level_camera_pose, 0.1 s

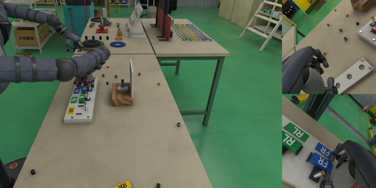R -288 594 1007, -3 100 -2, -99 -3 -10, 15, tips 18 25 108, 18 66 108, 6 45 63, -10 42 56, -22 42 51. L -398 498 1287, 6 100 0, -100 6 2, 14, tips 18 -26 106, 18 -67 108, 6 -44 74, -10 -40 66, -21 -39 59. Base. Camera 621, 2 52 85, 100 -3 0
R428648502497600498401497490015t500500500i500500500m500500500r500500500l500500500 L400625572506600500400506502014t500500500i500500500m500500500r500500500l500500500 B500500500

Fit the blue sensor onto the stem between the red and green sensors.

R428642501495600499401495491023t499495499i499507499m500498506r500499504l500498504 L400624572506600500400506502014t500501501i500501500l500500499
